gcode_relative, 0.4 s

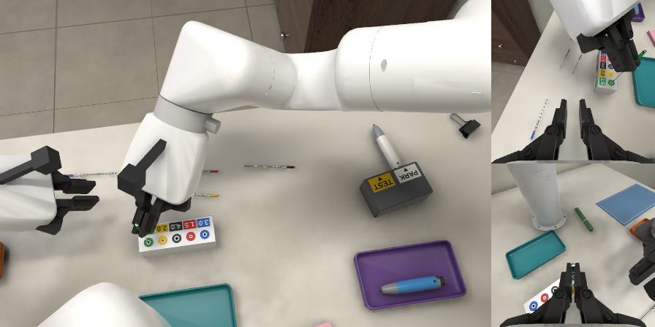R 299 294 115, -69 39 -61, 49 87 0, 3. L 345 401 100, 21 -72 -66, -96 -27 0, 18. Camera 77 166 768, 42 -2 -91, -5 -100 0

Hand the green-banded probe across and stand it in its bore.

T1 G91 G1 X0.1 Y0.1 Z-8.2 A0.0 B0.0 C0.0 S0.3
